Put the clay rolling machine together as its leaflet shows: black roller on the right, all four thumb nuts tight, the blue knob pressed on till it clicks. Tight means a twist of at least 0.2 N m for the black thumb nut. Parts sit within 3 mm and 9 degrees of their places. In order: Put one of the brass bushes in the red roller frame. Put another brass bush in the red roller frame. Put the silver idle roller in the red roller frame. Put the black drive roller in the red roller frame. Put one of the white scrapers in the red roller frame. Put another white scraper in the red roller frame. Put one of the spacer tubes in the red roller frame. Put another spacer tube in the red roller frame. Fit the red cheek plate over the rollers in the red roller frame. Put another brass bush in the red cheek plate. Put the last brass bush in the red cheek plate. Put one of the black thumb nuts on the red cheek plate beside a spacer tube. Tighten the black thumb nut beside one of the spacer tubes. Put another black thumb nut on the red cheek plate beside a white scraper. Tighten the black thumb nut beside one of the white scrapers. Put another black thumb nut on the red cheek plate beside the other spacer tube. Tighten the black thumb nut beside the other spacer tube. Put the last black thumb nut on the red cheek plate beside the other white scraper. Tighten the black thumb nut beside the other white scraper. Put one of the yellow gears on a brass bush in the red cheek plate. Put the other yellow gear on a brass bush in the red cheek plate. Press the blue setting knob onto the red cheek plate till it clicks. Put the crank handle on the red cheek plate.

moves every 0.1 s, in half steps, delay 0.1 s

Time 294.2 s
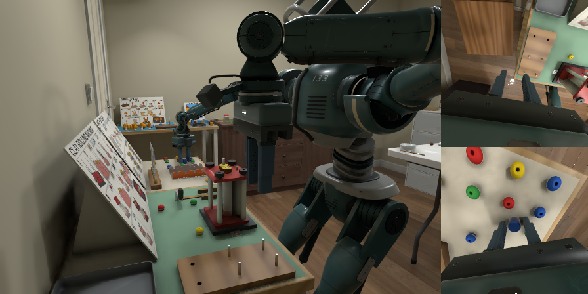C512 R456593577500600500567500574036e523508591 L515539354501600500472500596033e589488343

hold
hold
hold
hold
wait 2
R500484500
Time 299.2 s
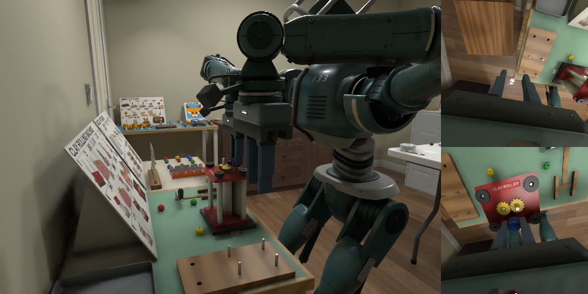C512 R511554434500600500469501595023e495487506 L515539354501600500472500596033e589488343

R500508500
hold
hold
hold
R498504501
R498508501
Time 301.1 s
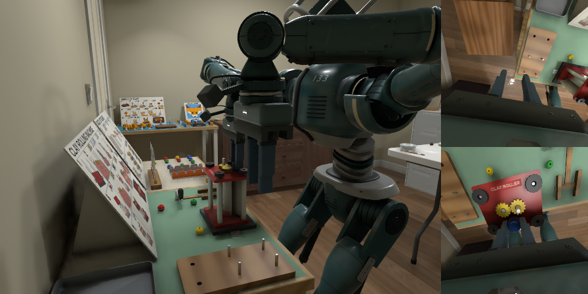C512 R512556434500600499469501595023e494488505 L515540354501600500472500596033e589488343

R498494501
hold
hold
R498494501502500499510
R498494501502500499509
R500496500500500500500
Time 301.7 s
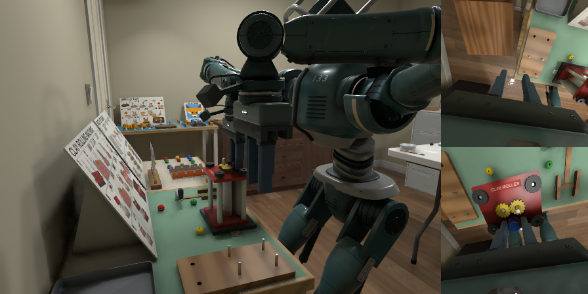C512 R511555434501600500469500595032e494488506 L515539354501600500472500596033e589488343

hold
hold
hold
R500480500
R497456502500502500500
R485438510500514500500
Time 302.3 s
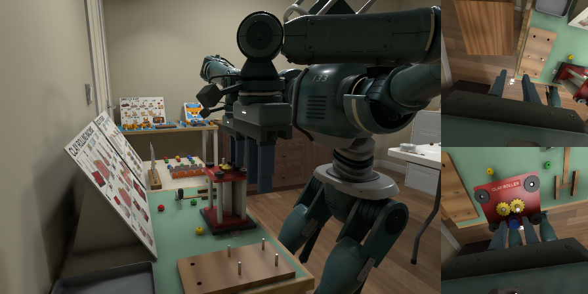C512 R511551434500600499469501595032e495486506 L515539354501600500472500596033e589488343

R469434522500530500500
R449454538500550500500
R433484551502566499500
R425510556502574499500
R422528556500574500500
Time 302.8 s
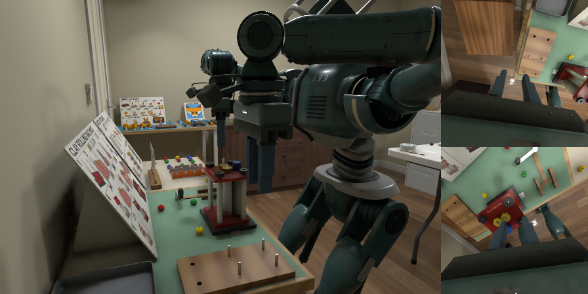C512 R497542444501600500517500599032e494481518 L515539354501600500472500596033e589488343

R425550554500572500500e491514549
R429566552500568500500e492520539
R432574549501566502500
R433580551501564502500
R435582550500564500500
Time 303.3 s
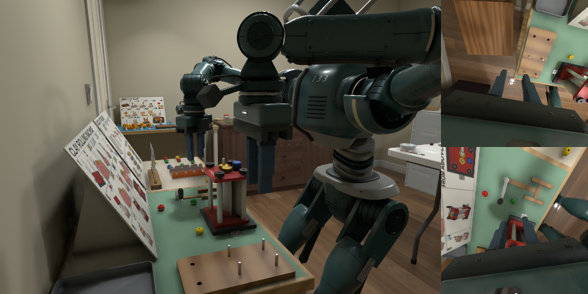C512 R478560458501600500572499569032e492487529 L515539354501600500472500596033e589488343

R435580547500562500500
R442580543500556500500
R452574536501546502500
R472556523501528502500
R488534508500512500500
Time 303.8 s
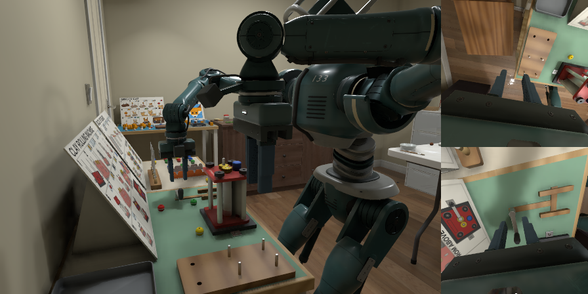C512 R465579468501600500595499531032e490497533 L515539354501600500472500596033e589488343

R498516501
hold
R500500500
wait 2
R502508499
R501520497
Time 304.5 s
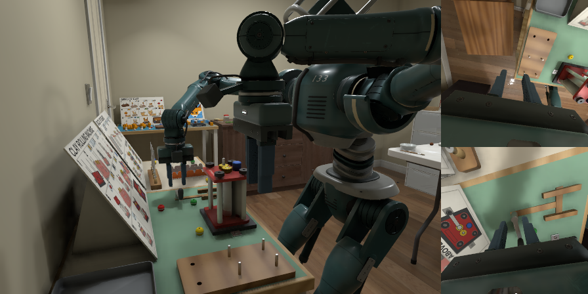C512 R465582468502600500596499529032e489499532 L515539354501600500472500596033e589488343

R501534497
R500540500
R500536500
R502526499
R500514500
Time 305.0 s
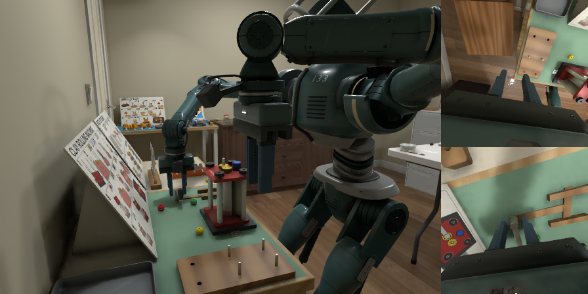C512 R465590468502600500596498529032e489504531 L515539354501600500472500596033e589488343

R500504500
hold
hold
R500500500498500501468
hold
R500500500500500500500
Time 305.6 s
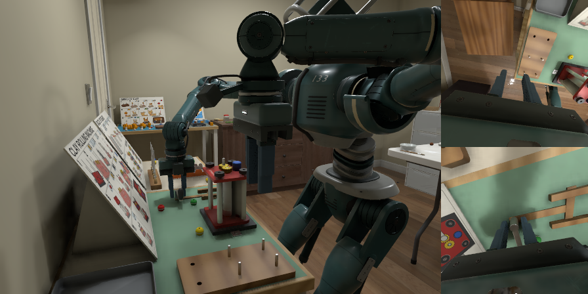C512 R465591468501600499596499529019e489504531 L515539354501600500472500596033e589488343

hold
hold
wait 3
R500482500
R500460500
R503434498500494500500
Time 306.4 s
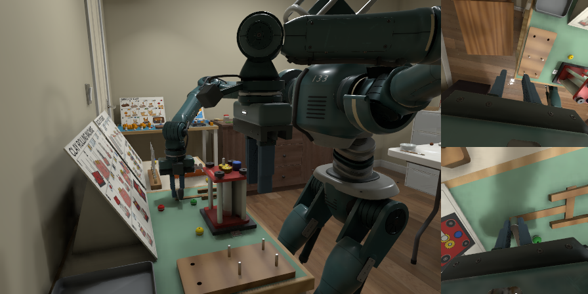C512 R465589468501600500596499529016e489502532 L515540354501600500472500596033e589488343

R506420494500484500500 L500500500
R515428486500464500500
R523444480499444498500
R529458474499434498500e503478491
R529462471499428498500
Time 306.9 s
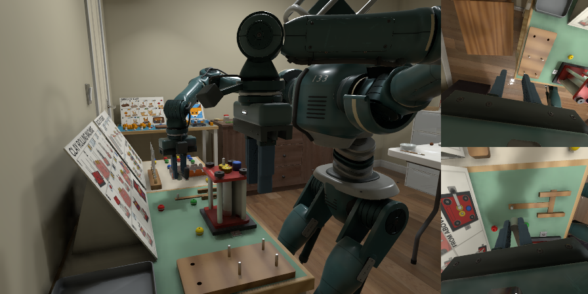C512 R468572465502600499582499557016e490494532 L515540354501600500472500596033e589488343

R532466472499424498500
R532466472498426497500
R532466472498426497500
R532464472499424498500
R532464472499424498500
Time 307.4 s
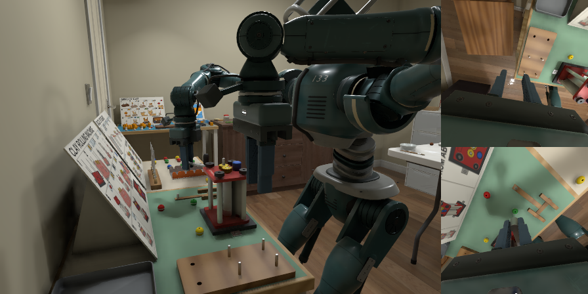C512 R477562457503600499526500596016e491491528 L515539354501600500472500596033e589488343

R532466472499426498500
R534466471501426497500
R534466471501424497500
R532466472501424497500
R530468473501424497500e505488471
